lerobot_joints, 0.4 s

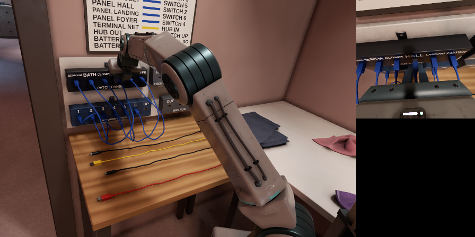R joints 17 39 -46 70 32 38 -7, 573 -527 260, 39 -58 -72, -83 -56 1, 14. Torso joints 404. Base. Camera 303 333 555, 2 -89 -45, -99 -8 11
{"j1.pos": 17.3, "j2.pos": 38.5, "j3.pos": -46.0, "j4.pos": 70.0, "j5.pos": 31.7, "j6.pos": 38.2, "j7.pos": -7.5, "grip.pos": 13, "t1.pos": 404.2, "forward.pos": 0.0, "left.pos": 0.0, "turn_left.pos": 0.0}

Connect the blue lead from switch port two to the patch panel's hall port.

{"j1.pos": 19.4, "j2.pos": 40.8, "j3.pos": -45.3, "j4.pos": 66.1, "j5.pos": 32.3, "j6.pos": 39.7, "j7.pos": -7.0, "grip.pos": 0, "t1.pos": 404.2, "forward.pos": -0.1, "left.pos": 0.0, "turn_left.pos": 0.0}
